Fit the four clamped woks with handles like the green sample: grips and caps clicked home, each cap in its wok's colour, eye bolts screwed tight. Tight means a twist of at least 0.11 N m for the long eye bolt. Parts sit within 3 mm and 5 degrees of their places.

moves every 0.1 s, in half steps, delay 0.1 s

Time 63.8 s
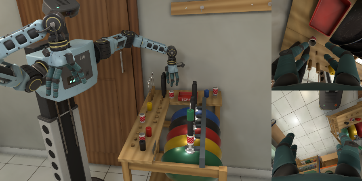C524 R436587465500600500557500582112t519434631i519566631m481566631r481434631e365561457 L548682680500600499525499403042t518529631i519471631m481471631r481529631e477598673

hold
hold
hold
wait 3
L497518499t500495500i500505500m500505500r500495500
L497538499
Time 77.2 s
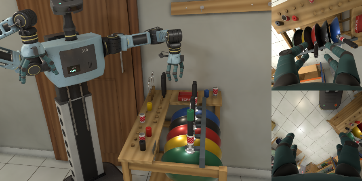C524 R395587504500600500584500555112t519434631i519566631m481566631r481434631e329561518 L544634586500600501553499585043t518529631i519471631m481471631r481529631e524594659

B463549425
B466546430
B469542437
B473536446
B478528456
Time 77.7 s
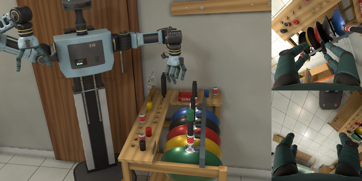C524 R379587538500600500595500532112t519434631i519566631m481566631r481434631e318560570 L543634579500600500573499568043t518529631i519471631m481471631r481529631e543594653

B484521467
B489513479
hold
hold
hold
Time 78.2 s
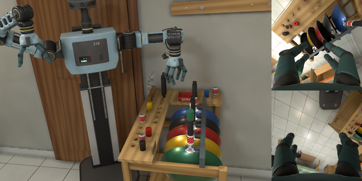C524 R376587550500600500597500523112t519434631i519566631m481566631r481434631e318561591 L543634576500600500579499562043t518529631i519471631m481471631r481529631e550594650

hold
hold
hold
L508502516
L516506530498500501500
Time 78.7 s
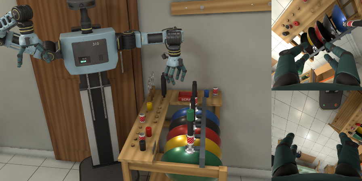C524 R376587550500600500597500523112t519434631i519566631m481566631r481434631e318561591 L543634576500600500579499562043t518529631i519471631m481471631r481529631e550594651

L535514557
L552520585
L571526614
L583532633
L589534644
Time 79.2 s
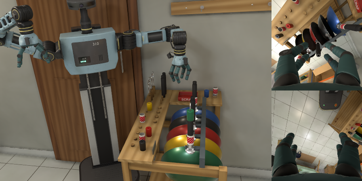C524 R376587549500600500597500523112t519434631i519566631m481566631r481434631e318561591 L552638591500600499579500562043t518529631i519471631m481471631r481529631e549594664

L589536646e452488616
L589534646502502499500e448494605
L589536646
R498500501 L590536648
L590538648
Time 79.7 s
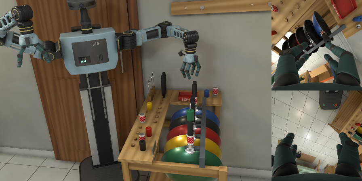C524 R376587549500600500597500523112t519434631i519566631m481566631r481434631e318560591 L571646620500600499579501561043t518529631i519471631m481471631r481529631e540592688

L589546646e461502549
L585556641
L580574632
L577590625
L572604618e504524499
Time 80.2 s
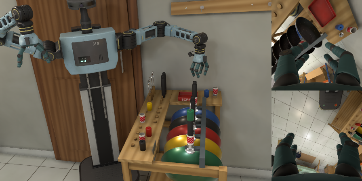C524 R376587549500600500597500523112t519434631i519566631m481566631r481434631e318560591 L589657649499600499579501561043t518529631i519471631m481471631r481529631e532592698

L570610612
L565608604501502497500
L559600593
L547578574
L535554553
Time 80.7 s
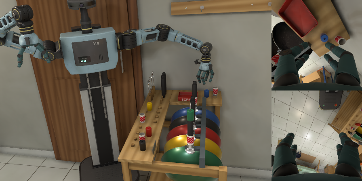C524 R376587549500600500597500523112t519434631i519566631m481566631r481434631e318560591 L603679671499600499580502560043t518529631i519471631m481471631r481529631e535597695

L520528529
L509512512
L501502504
hold
hold
hold
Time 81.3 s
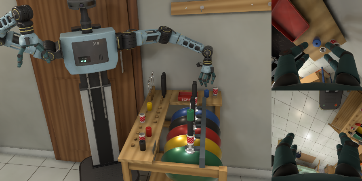C524 R376587549500600500597500523112t519434631i519566631m481566631r481434631e318560591 L606685676500600500580500560043t518529631i519471631m481471631r481529631e537600692

hold
hold
hold
L497498499
hold
hold
L497498499
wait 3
L499518503t500495500i500505500m500505500r500495500
L499540503e506520487
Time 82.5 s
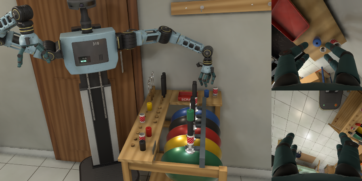C524 R376587549500600500597500523112t519434631i519566631m481566631r481434631e318560591 L606685676500600500580500560043t518529631i519471631m481471631r481529631e537600692

L499564503t500495500i500505500m500505500r500495500e509534479
L498576501t500495500i500505500m500505500r500495500
L498568501t500495500i500505500m500505500r500495500
L498552501t500495500i500505500m500505500r500495500
L499528503t500495500i500505500m500505500r500495500
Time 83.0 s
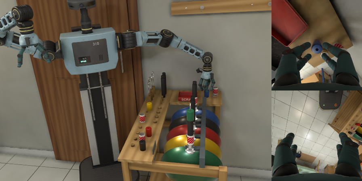C524 R376587549500600500597500523112t519434631i519566631m481566631r481434631e318561591 L606697676500600500580501560027t518521631i519478631m481478631r481522631e539606687

Lt500495500i500505500m500505500r500495500
Lt500495500i500505500m500505500r500495500
Lt500495500i500505500m500505500r500495500
Lt500495500i500505500m500505500r500495500
Lt500499500i500503500m500501500r500495500
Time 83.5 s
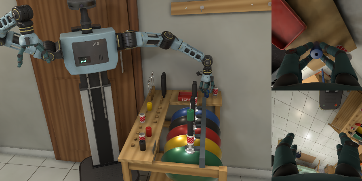C524 R376587549500600500597500523112t519434631i519566631m481566631r481434631e318560591 L606701676500600500580500560013t518514631i519485631m481485631r481515631e540608685

Lt500497498i500505498m500505498r500495498
L498496501t500491496i500514494m500514494r500487494
L498484501t500485493i500522489m500523489r500479489
L496468500t500485493i500523488m500524488r500478488
L491446493500498500500m500522489r500479489
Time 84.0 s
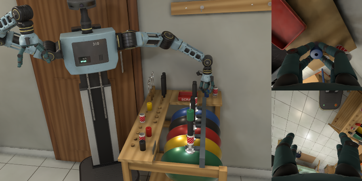C524 R376587549500600500597500523112t519434631i519566631m481566631r481434631e318560591 L606700676500600500580500560007t519511630i519488630m481488630r481511630e540608686

L484426480
L474412461
L464404439e473458542
L451394416
L444386402
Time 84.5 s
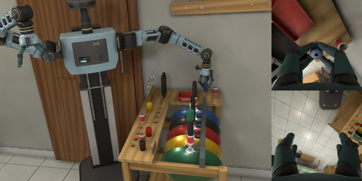C524 R376587549500600500597500523112t519434631i519566631m481566631r481434631e318561591 L603686671500600500579500561005t519510630i519488630m481489630r481511630e537599693

L437378396
L436376392e488472513
L435376390e495478504
L435376390e504486494
L436378392e514488482
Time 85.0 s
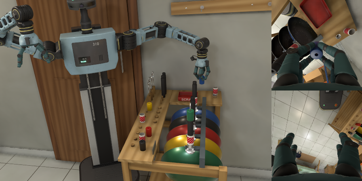C524 R376587549500600500597500523112t519434631i519566631m481566631r481434631e318560591 L591662649501600500579499561005t519510630i519488630m481489630r481511630e533592697

L436380394e525494469
L443392406e526496467
L451408420e527500464
L464436443
L476458464
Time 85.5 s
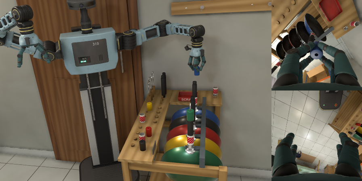C524 R376587549500600500597500523112t519434631i519566631m481566631r481434631e318561591 L579639629501600500579499561005t519510630i519488630m481489630r481511630e537590692

hold
L493490494
hold
Lt499488495i501521489m501521489r501479489
hold
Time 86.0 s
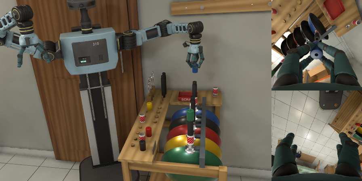C524 R376587549500600500597500523112t519434631i519566631m481566631r481434631e318561591 L577634624500600500579500561005t519510630i519488630m481489630r481511630e539591690

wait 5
L499498503
hold
hold
L498510505
L496524506
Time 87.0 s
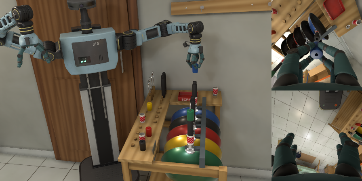C524 R376587549500600500597500523112t519434631i519566631m481566631r481434631e318561591 L577634624500600500579500561006t519510630i519488630m481489630r481511630e539591689

L496552506
L497570508
L496574506
L496562506
L498550505
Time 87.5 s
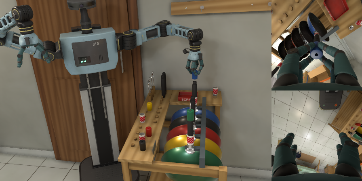C524 R376587549500600500597500523112t519434631i519566631m481566631r481434631e318561591 L576646625500600500579500561006t519510630i519488630m481489630r481511630e538590691

L497540503e499506503
L497536503e500506500
L497532503e499508503
L499528503i501521489m501521488r501479489
L499524503i501521489m501521489r501479489
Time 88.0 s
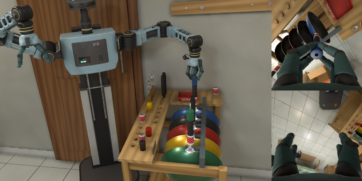C524 R376587549500600500597500523112t519434631i519566631m481566631r481434631e318561591 L576654625500600500579500561005t519510630i519489630m481489630r481511630e538591691

L499526503i501520490m501521489r501479489
L501526502t500487494i500520490m500520490
L501526504
hold
hold
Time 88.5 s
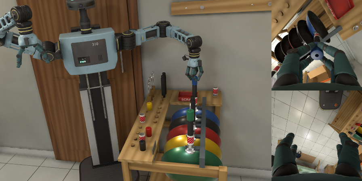C524 R375588549500600500597500523112t519434631i519566631m481566631r481434631e318561591 L576654625501600499579500561002t520509629i519490629m481490629r481511630e538591691

hold
L501514504
L501508504
L501500504
L500494504
L500494504
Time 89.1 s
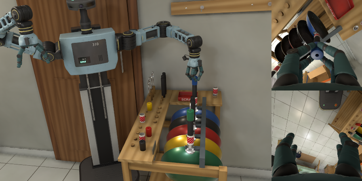C524 R375588549500600500597500523112t519434631i519566631m481566631r481434631e318561591 L576654625500600499579500561002t520508629i519490629m481490629r481511630e538591691

L500494504
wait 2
L500498504r500479490
Lt499497497i500511494m500511494r500488494
Lt499510501i500495500m500495500r500504500
L500494504t499519502i500483501m500483501r500516501
L500470504t499520502i500481502m500481502r500518501
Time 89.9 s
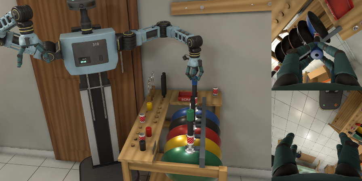C524 R376587549500600500597500523112t519434631i519566631m481566631r481434631e318561591 L576654625500600499579500561006t520511629i519488629m481488629r481513630e537591691

L500446504t499513501i500484501m500483501r500515501
L504436511499498498500t499505500i500493500m500493500r500507500
L515444522499492498500i500498500r500502500
L535478547498482494500t500499500i500501500m500501500e487502518
L553512572497472493500e480506527
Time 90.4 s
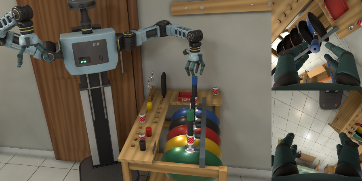C524 R376587549500600500597500523112t519434631i519566631m481566631r481434631e318561591 L577645627500600499578500562044t518530631i519470631m481470631r481530631e537590692

L574544598496460491500
L586560615496454489500
L594566623497450486500
L596568628497450486500e487512516
L596572628497448486500e496518506
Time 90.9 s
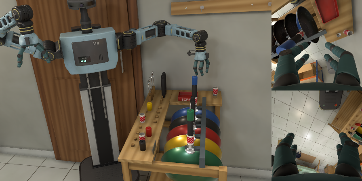C524 R376587549500600500597500523112t519434631i519566631m481566631r481434631e318560591 L592652645506600498559498581042t519529631i519471631m481471631r481530631e532591698

L595578627496448484500e502524499
Re500500500 L591588622498448484500e514530486
L587596617501450485500e522536473
L578598605501454487500
L569594592503460486500
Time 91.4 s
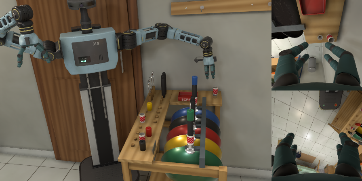C524 R376587550500600500597500523112t519434631i519566631m481566631r481434631e318560591 L612670670515599499526497596042t519529631i519471631m481471631r481530631e534596696

L553574572504468488500
L539552552503478490500
L522526530502486493500
hold
hold
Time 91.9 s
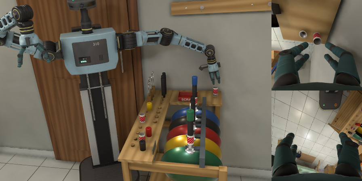C524 R376587549500600500597500523112t519434631i519566631m481566631r481434631e318561591 L623685684521598504505495600042t519529631i519471631m481471631r481530631e540603688

hold
hold
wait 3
L498498501
L498508501t500495500i500504500m500505500r500496500
L498526501
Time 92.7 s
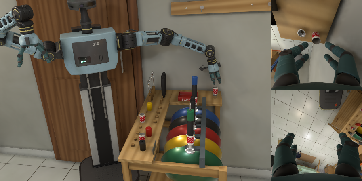C524 R376587549500600500597500523112t519434631i519566631m481566631r481434631e318561591 L623685685522597505504494600041t519529631i519471631m481471631r481529631e540603687

L499550503t500495500i500505500r500495500
L499568503t500495500i500504500m500505500r500496500e507554467
L501568504t500495500i500504500r500496500e499572464
L500558500t500495500i500504500m500504500r500496500e495574465
L497542497t500495500i500504500m500504500r500496500e495556474
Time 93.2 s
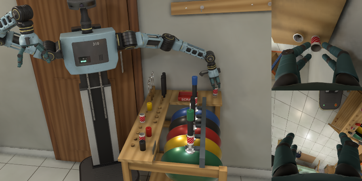C524 R376587549500600500597500523112t519434631i519566631m481566631r481434631e318560591 L624696685522597505504494600026t519520631i519477631m481478631r481523631e541611683

L495524498t500495500i500504500m500504500r500496500e496532484
Lt500495500i500504500m500504500r500496500
Lt500495500i500504500m500504500r500496500
Lt500495500i500504500m500504500r500496500
Lt500495500i500504500m500504500r500496500
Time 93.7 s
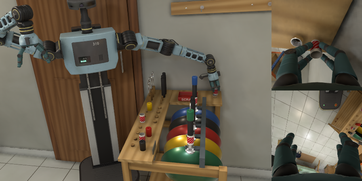C524 R376587549500600500597500523112t519434631i519566631m481566631r481434631e318560591 L623700685522597505504494600013t519512631i519483631m481484631r481517631e540618679

Lt500501500i500504500m500499500r500496500
Lt500501500i500499500m500499500r500496500
L497486499r500496500
L498464501t500497499i500503499m500503499r500498499
L495434498t500494497i500509497m500509497r500494497e490466547
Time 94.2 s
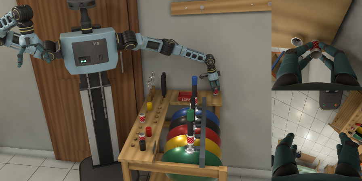C524 R376587549500600500597500523112t519434631i519566631m481566631r481434631e318560591 L623700685522597505504494600012t519512631i519484631m481483631r481513631e540618680

L493408494500502500500t500493498i500511497m500510497r500493497e483456556
L485400478500506500500t500494498m500509497r500492497e480450559
L475410456500510500500i500509497m500508497r500492497e477452553
L460420428501516502500t499494497i500510496m500509497r500491496
L447422400501522502500t499493497m500510496r500491496
